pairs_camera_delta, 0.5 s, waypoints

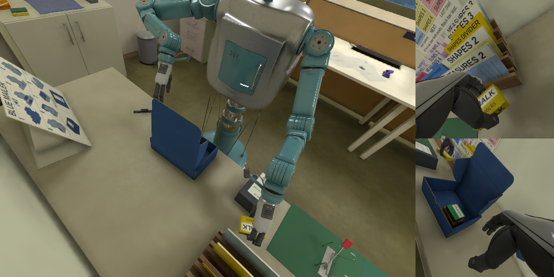R -192 -190 846, -15 63 76, -27 72 -64, 66, tips 15 6 124, 21 87 125, 4 87 125. L 145 293 636, -15 63 77, 20 -74 64, 49, tips 15 -14 124, 21 -78 125, 4 -79 125. Base. Camera 728, 15 -62 -77

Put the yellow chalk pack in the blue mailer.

R: position x=+0 y=+0 z=+0 grip=+1 thumb thumb_x=+0 thumb_y=-1 thumb_z=+0 index index_x=+0 index_y=+1 index_z=+0 middle middle_x=+0 middle_y=+1 middle_z=+0 | L: position x=+2 y=-112 z=-22 rotation rx=-0.2 ry=+2.2 rz=+2.8 grip=-15 thumb thumb_x=+1 thumb_y=-16 thumb_z=-3 index index_x=+0 index_y=+12 index_z=-2 middle middle_x=+0 middle_y=+5 middle_z=-1 | base forward=+0 left=+0 turn_left=+0.0
